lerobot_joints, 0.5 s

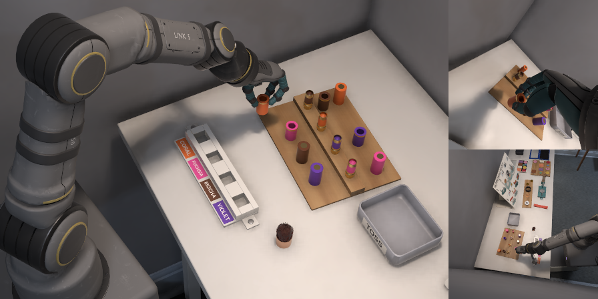R joints -23 17 -10 114 -42 21 65, 521 79 101, 1 0 -100, 97 -24 1, 15, tips 12 24 104, 21 50 105, 5 52 105. Torso joints 502. Base. Camera -61 -569 1107, 36 48 -80, 80 -60 1
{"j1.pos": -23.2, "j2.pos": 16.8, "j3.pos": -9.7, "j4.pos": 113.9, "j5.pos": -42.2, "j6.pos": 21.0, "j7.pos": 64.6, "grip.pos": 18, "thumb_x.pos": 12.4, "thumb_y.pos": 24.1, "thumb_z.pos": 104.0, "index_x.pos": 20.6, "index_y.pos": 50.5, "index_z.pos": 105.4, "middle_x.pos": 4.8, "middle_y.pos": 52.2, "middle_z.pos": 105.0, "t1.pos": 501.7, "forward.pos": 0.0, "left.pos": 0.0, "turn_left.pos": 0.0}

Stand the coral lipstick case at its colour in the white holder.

{"j1.pos": -40.9, "j2.pos": 8.0, "j3.pos": -12.7, "j4.pos": 133.5, "j5.pos": -67.1, "j6.pos": 24.2, "j7.pos": 102.1, "grip.pos": 0, "thumb_x.pos": 13.8, "thumb_y.pos": 34.3, "thumb_z.pos": 101.5, "index_x.pos": 19.4, "index_y.pos": 45.2, "index_z.pos": 103.9, "middle_x.pos": 5.0, "middle_y.pos": 47.9, "middle_z.pos": 103.6, "t1.pos": 501.6, "forward.pos": -0.2, "left.pos": 0.0, "turn_left.pos": 0.0}
